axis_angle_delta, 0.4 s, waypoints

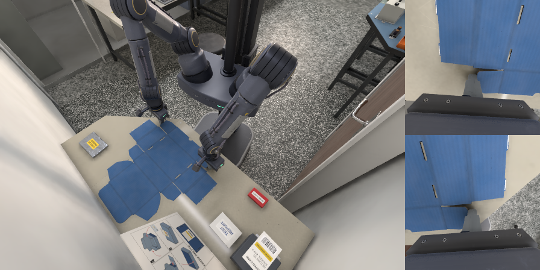R 369 -179 14, 0 0 -100, -27 -96 0, 0. L 459 163 16, 0 0 -100, -26 -96 0, 0. Base. Camera 767 327 839, -45 -29 -85, -51 86 -3

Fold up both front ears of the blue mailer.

right position: 0.8 3.1 4.0; rotation: 0.97 -0.24 0.00 7.7
left position: -0.9 -3.0 3.9; rotation: -0.97 0.26 0.02 7.6; gripper: 0.0
base: 0.0 0.0 0.0
